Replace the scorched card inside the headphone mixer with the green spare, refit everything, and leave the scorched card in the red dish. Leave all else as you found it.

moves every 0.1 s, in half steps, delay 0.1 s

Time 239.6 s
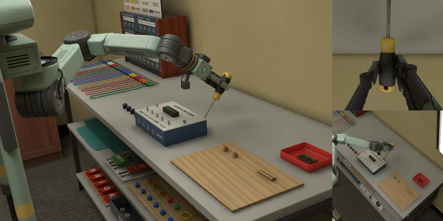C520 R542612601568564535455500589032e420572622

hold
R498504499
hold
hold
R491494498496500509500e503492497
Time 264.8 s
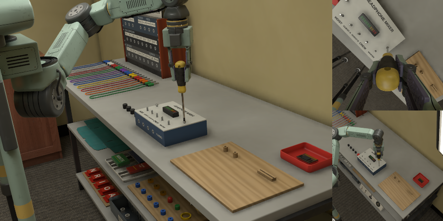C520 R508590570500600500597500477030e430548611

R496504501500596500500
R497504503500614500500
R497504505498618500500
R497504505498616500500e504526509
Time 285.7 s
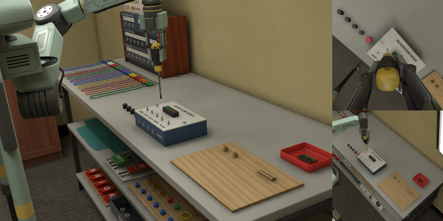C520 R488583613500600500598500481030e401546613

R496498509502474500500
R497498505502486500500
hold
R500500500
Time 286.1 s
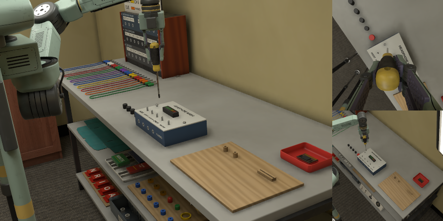C520 R487583614500600500600500498030e400545612

hold
R500502500
R493514506
R487526513
R487526513
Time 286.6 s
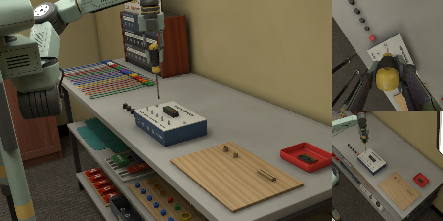C520 R486585615500600501600500498030e399546612

R491520506498500500500
R496518501
R498516500
R500508502
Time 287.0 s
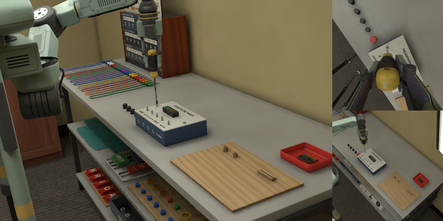C520 R484590617500600500600500498030e396548614

hold
hold
R498504500500546500500
R496504501500592500500
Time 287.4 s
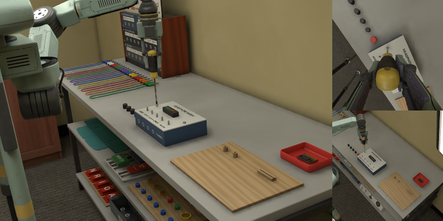C520 R484590617500600500599500485030e397550614

R496504501500608500500
R497504503500608500500
R497504503500610500500e503526512
R497504505500612500500e499514506
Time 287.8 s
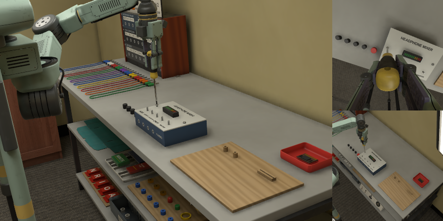C520 R483590617500600500566501425030e398556617

R499504504500610500500e496504501
R499504506498610500500e498504500
R501504506498610500500e500500500
R501504504500608500500e498502500
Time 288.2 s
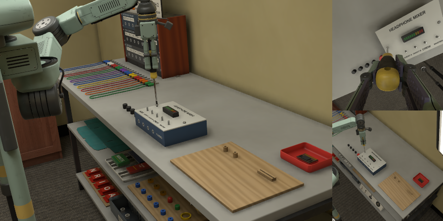C520 R483590618500600500480500402030e398557618

R501504504500610500500e498496499
R503504505500612500500e500504502
R503504505498612500500e505510505
R505504503500610500500e502502501
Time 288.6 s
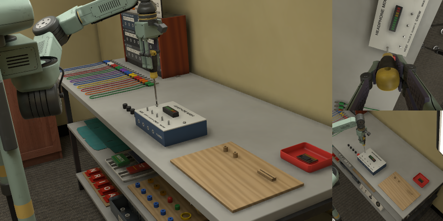C520 R484590619500600500415500447030e398558618

R504504501500610500500e502504501
R504504501500610500500e502498500
R504504501500612500500e502500500
R504504499500610500500e501496498
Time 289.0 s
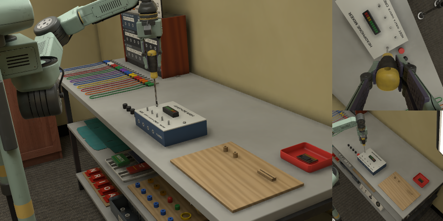C520 R484590619500600500404500526030e399558618

R505504497500608500500e507506503
R505504497500610500500e504500501
R503504497500612500500e505504503
R501502498500604500500
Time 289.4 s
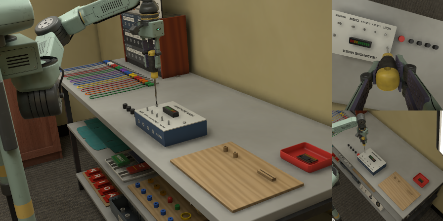C520 R485590619500600500444500583030e400558618

R501498498500560500500
R500494500500508500500
R499492502500448500500
R499496504500406500500e486464485
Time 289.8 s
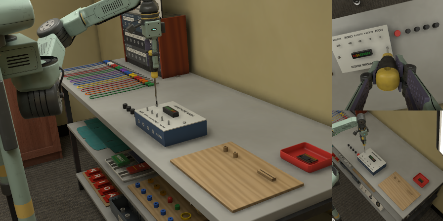C520 R485589619500600500461500592030e400558619

R497500503500390500500
R497500503500384500500e487474487
R496498501500384500500
R496498501500388500500
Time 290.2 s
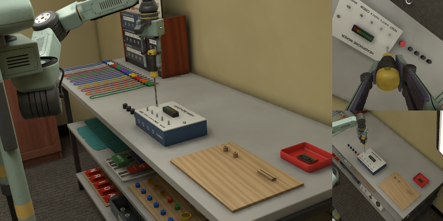C520 R485589619500600500405500532030e398551615

R494498501500384500500e490484492
R496500499500384500500e494498499
R496500499500386500500e496502501
R495500497500384500500e495494495
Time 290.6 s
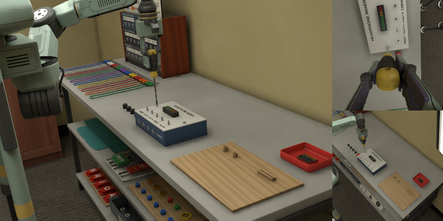C520 R484589619500600500414500449030e396549614

R497500495500386500500e495496497
R497500495500386500500e498502500
R499498496500384500500e500500500
R499498496500386500500e503504503
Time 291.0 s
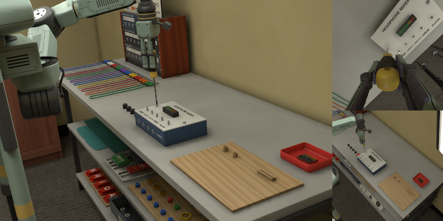C520 R483589618500600500483500401030e395548614

R501500496500386500500e503504503
R503502495500384500500e502500500
R503500495500384500500e504502501
R503498497500384500500e503494497
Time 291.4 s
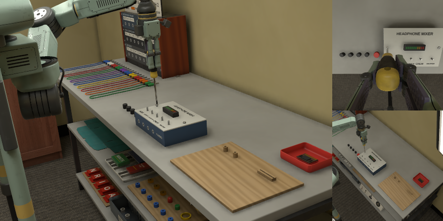C520 R483589617500600500563500422030e396549614

R504500499500384500500e503492497
R504500499500384500500e505504503
R504498499500388500500e505506503
R504500501498394500500e504502501
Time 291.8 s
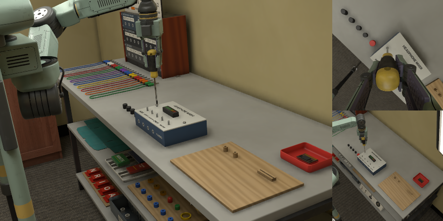C520 R484589617500600500600500497030e397549614

R502504500500432500500
R500508500500486500500
R498506499500544500500
R498504500500590500500
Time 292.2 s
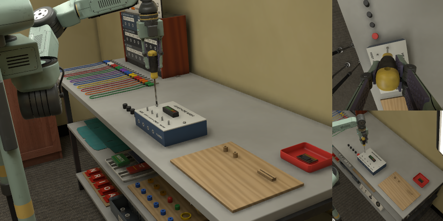C520 R484590617500600500599500512030e397550615

R496504501500612500500e504532516
R496504501500618500500
R497504503500616498500
R497504505500616500500e501516506
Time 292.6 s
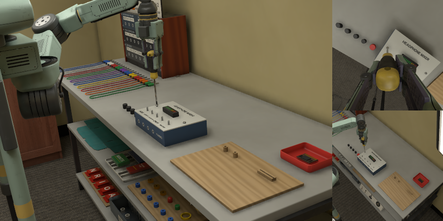C520 R484590617500600500575500434030e398557618

R497504505500618500500e497508503
R497504505500618498500e496504501
R499504504500616500500e495496497
R501504506500618500500e500500500
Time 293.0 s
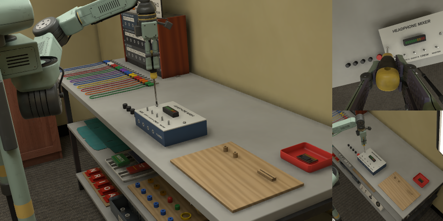C520 R483590618500600500499500400030e397558618

R501504506500620500500e500500500
R501504506500618500500e500504502
R503504503500618500500e500500500
R505504503500620500500e504502501
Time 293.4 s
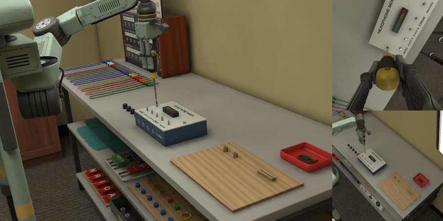C520 R483590619500600500422500437030e398558618

R505504503500618500500e504502501
R504504501500618500500e504502501
R504504501500616500500e502498500
R506504499500618500500e504500501
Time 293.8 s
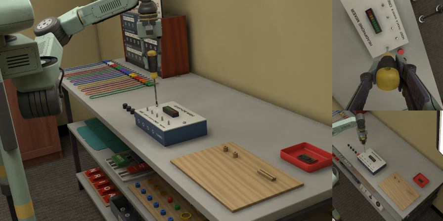C520 R484590619500600500402500519030e399558618

R506504499500618500500e504498499
R505504497500616500500
R503504497500618500500e502504501
R503504497500610500500e500500500
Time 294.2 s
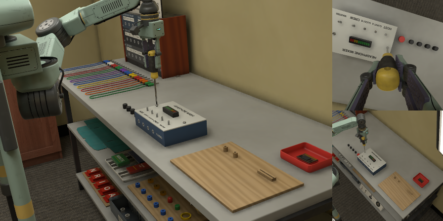C520 R485590619500600500442500581030e400559619

R500504498500570498500
hold
hold
hold
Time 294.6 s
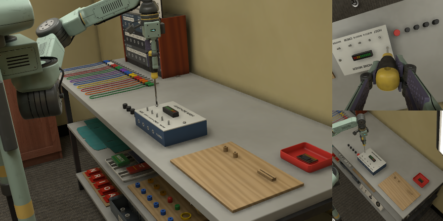C520 R485590618500600500480500598030e400559619

R502498500500494500500
R500494502500482500500
R499494502500446500500
R497496503500406500500
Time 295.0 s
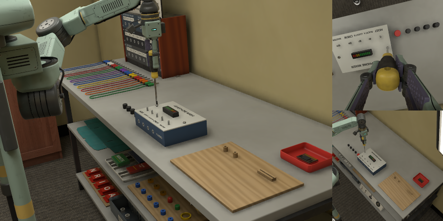C520 R485590619500600500461500592030e400557618

R497498503500390500500e485458481
R497498503500384500500
R497498503500386500500e489470486
R496500501500386500500e492486494
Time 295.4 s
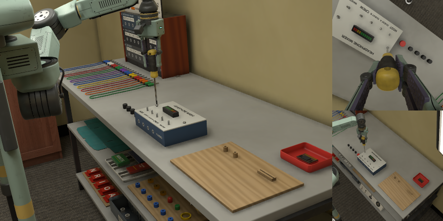C520 R485589619500600500409500542030e397550615

R496500499500386500500e496502501
R494500499500386500500e496500499
R496500499500386500500e496502501
R495500497500386500500e498500499
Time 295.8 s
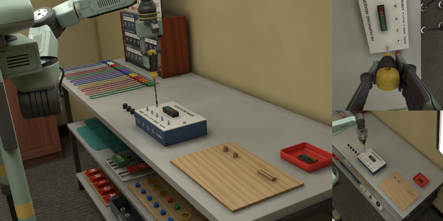C520 R484589619500600500414500449030e396549614

R497500497500388500500e498502500
R497500495500384500500e497494497
R499498494500384500500e500494498
R501500496500384500500e503506503
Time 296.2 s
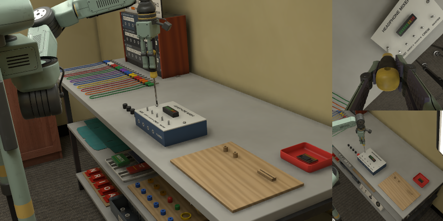C520 R483589618500600500471500404030e395549614

R501500496500384500500e502502501
R501500496498386500500e502500500
R503498495500386500500e504498499
R503500497500384500500e504498499
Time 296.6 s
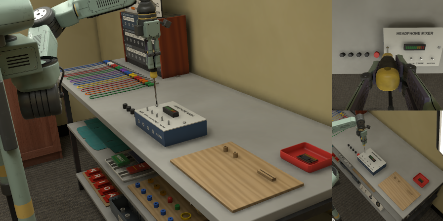C520 R483589617500600500562500422030e396549614

R504500499500384500500e505504503
R504500499500382500500e504498499
R504500499500386500500e504500501
R504500501500392500500e503492497
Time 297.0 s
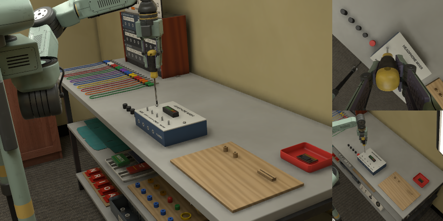C520 R484590617500600500600500497030e396549614

R502504501500432500500
R500508500500482500500
R498506499500544500500
R498504499500592500500
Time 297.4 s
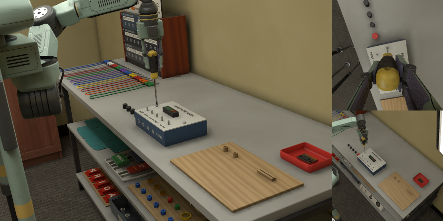C520 R484590617500600500599500513030e396549614

R496504501500614500500e504534516
R496504501500618500500
R497504503500618500500
R497504505500618500500e502524510
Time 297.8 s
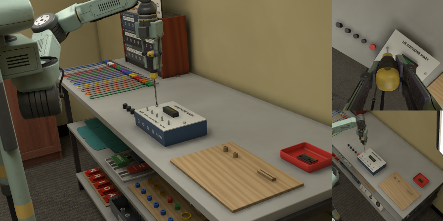C520 R484590617500600500582500443030e397554617

R497504505500618500500e497512505
R497504505500616500500e494498499
R499504504500616500500e498502500
R499504506500620500500e498498499
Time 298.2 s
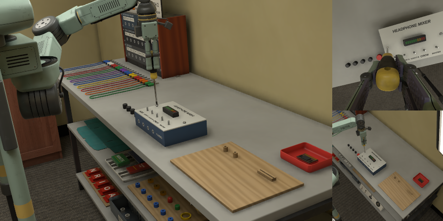C520 R483590618500600500499500400030e397557618

R501504506500620500500e502504501
R503504505500618500500e500500500
R503504503500616500500e505506503
R503504503500618500500e502500500
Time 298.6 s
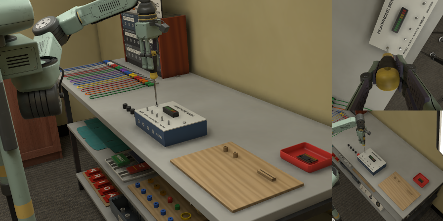C520 R483590619500600500422500437030e398558618

R505504503500618500500e504504501
R504504501500618500500e502498500
R506504501500618500500e505504503
R506504499500620500500e502498500
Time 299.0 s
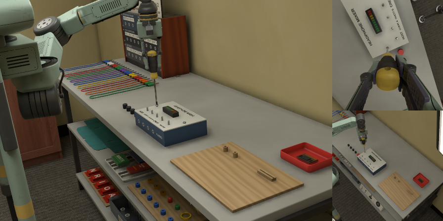C520 R484590619500600500400500507030e398558618

R506504499500620500500e504504501
R503504497500620498500e502504501
R503504497500618498500e503506503
R503502495500608500500
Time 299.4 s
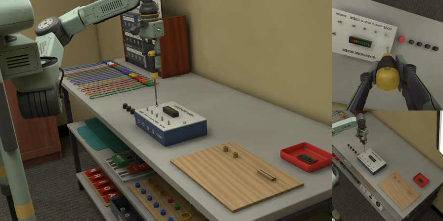C520 R485590619500600500450500587030e400558618

R503498497500566500500
R500494500500510500500
R499494502500450498500
R497496503502408500500e484464485
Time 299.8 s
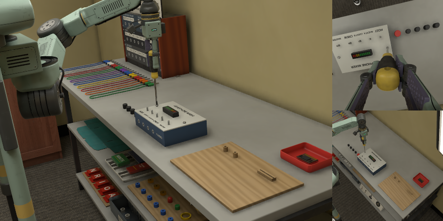C520 R485590619500600500461500592030e400558619

R497498503500390500500
R497498503500384500500e491474488
R497500503500382500500
R494500501500384500500
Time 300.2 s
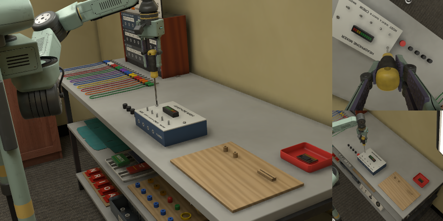C520 R485590619500600500409500542030e398553616

R494498499500386500500e489482490
R496498499500386500500e493496497
R498500499500384500500e496502501
R497500497500386500500e496504501
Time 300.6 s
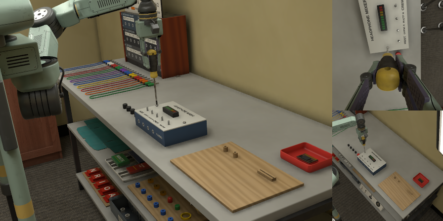C520 R484590619500600500414500450030e396549614

R497500495500384500500e495498497
R497500497500386500500e495496497
R499500496500386500500e498496499
R499500496500386500500e501506504
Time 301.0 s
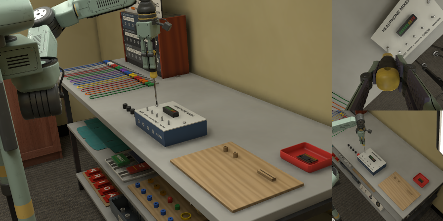C520 R483590618500600500482500402030e395549614

R501498496500384500500e503504503
R501498496500384500500e502498500
R503500495500384500500e502500500
R503500497500386500500e501498498
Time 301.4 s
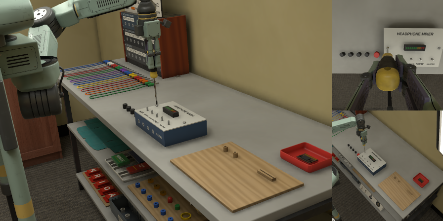C520 R483590617500600500564500423030e396549614

R503500497500388500500e504502501
R504500499500386500500e504500501
R504500499500384500500e504500501
R504500501500390500500e504500501
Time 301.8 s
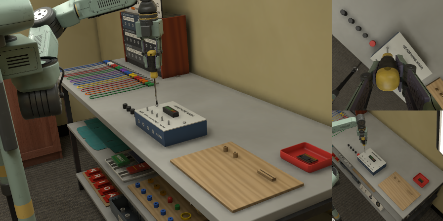C520 R484590617500600500600500497030e396549614

R502504500500432500500e503510505
R502508500
Re502514508
R500504500500500500500
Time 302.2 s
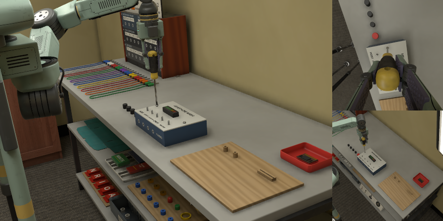C520 R485590617500600500596500527030e397550615

hold
hold
R498504500500548500500
R498504500500598500500
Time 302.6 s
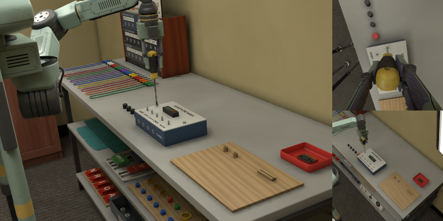C520 R484590617500600500599500513030e397553616

R496504501500616500500
R496504501498620500500e500522508
R495504503500618500500e497510503
R497504503500618500500e493498497
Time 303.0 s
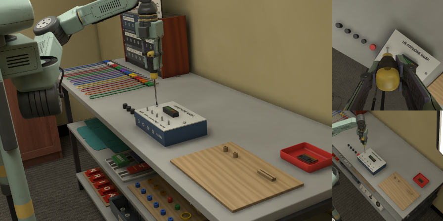C520 R484590617500600500575500434030e398558618

R497504505500616500500e496504501
R497504505500620500500e496498499
R499504506500620500500e499506502
R499504506500618500500e498502500
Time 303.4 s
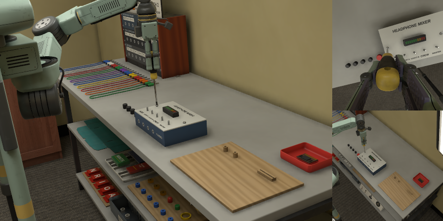C520 R483590618500600500509500400030e397557618

R501504506500618500500e503508503
R501504506500620500500e500498500
R503504505500620500500e502502501
R503504503500618500500e502498500
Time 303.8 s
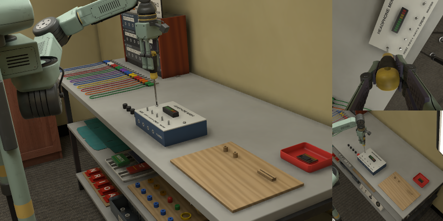C520 R483590619500600500423500437030e398558618

R505504503500620500500e504504501
R504504501500616500500e502498500
R504504501500620500500e504502501
R504504499500618500500e501494498
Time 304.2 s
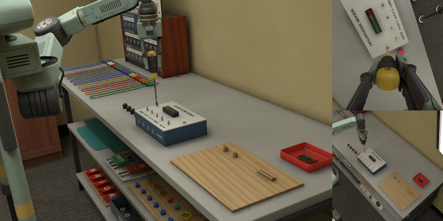C520 R484591619500600500402500519030e399558618

R506504499500618500500e504502501
R505504497500620500500e502498500
R503504497500618500500
R501502498500608498500e506524509
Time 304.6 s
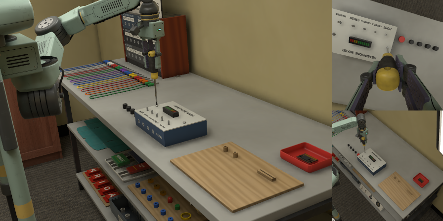C520 R485591619500600500450500587030e400559619

R501498498500566498500
R500494500500508500500
R500494502500450500500
R499496502500408500500
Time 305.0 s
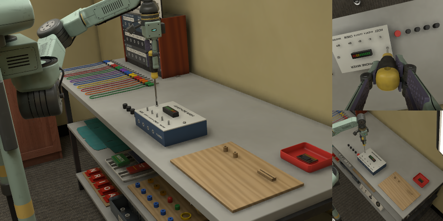C520 R485590618500600500461500592030e400559619

R497498503500388500500
R495498503500384500500
R495500503500384500500e487472487
R494500501500388500500
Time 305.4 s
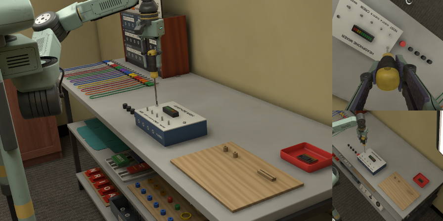C520 R484590619500600500405500532030e397552616

R496500499500386500500e489476486
R496498499500384500500e494484491
R496498499500384500500e496502501
R495500497500386500500e496498499
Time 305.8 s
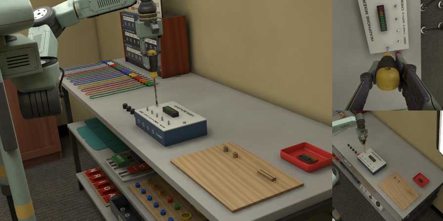C520 R484590619500600500414500449030e396549614

R497502497500386500500e498502500
R499500496500386500500e500500500
R501498496500386500500e500500500
R499498494500386500500e502500500
